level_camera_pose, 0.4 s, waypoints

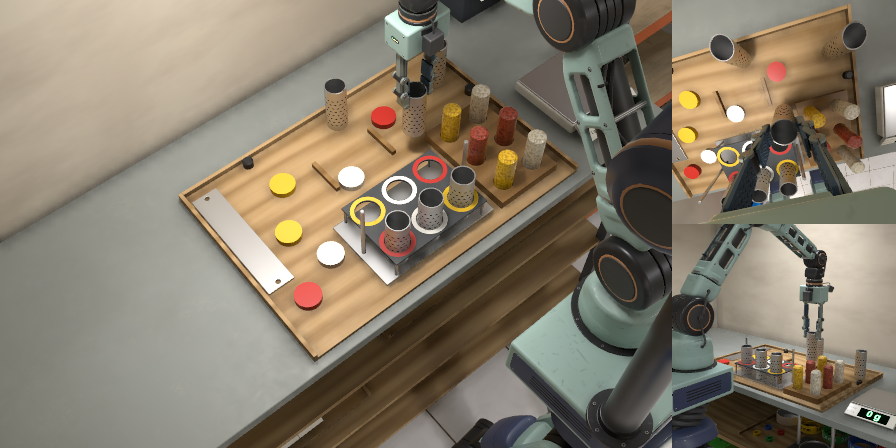R 89 1103 1036, 1 100 0, 79 -1 61, 43. Base. Camera 1286, -4 83 56, 100 5 0
R522776509501600500579499561043 B500500500

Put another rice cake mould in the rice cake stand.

R506772477501600500579500561035
